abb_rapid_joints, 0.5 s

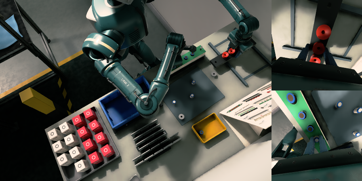R joints 88 28 -84 123 91 -95 55, 325 -57 90, 0 0 -100, 64 -77 0, 16. L joints 89 23 -91 64 89 -88 96, 582 150 53, 0 0 -100, 82 -57 0, 48. Torso joints 354. Base. Camera 479 -546 1028, -26 28 -92, 89 43 -13
T_ROB_R: MoveAbsJ [88.0,28.0,-84.1,123.3,91.3,-95.0,55.2], vmax, fine, tool0;
T_ROB_R: g_MoveTo 16.4;
T_ROB_L: MoveAbsJ [88.6,22.9,-91.1,64.0,89.4,-88.1,96.5], vmax, fine, tool0;
T_ROB_L: g_MoveTo 47.8;
Set_torso [354.3];
Set_base [0.0,0.0,0.0];

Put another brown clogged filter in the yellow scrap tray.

T_ROB_R: MoveAbsJ [88.6,27.5,-83.5,122.7,92.2,-95.4,54.8], vmax, fine, tool0;
T_ROB_R: g_MoveTo 29.4;
T_ROB_L: MoveAbsJ [88.7,22.9,-91.1,64.1,89.4,-88.1,96.5], vmax, fine, tool0;
T_ROB_L: g_MoveTo 37.8;
Set_base [-0.2,0.0,0.0];
